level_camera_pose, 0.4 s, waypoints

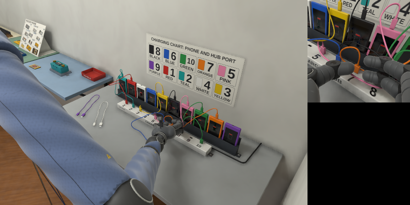R 93 724 920, 32 28 91, 94 -19 -28, 15, tips 0 -20 158, 15 18 160, -15 18 160. Base. Camera 1661, 0 54 84, 100 -1 0
R523681480532528591594481472015t500500500i500500500m500500500 B500500500

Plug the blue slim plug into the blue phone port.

R518676463522526594597488481016i500500499
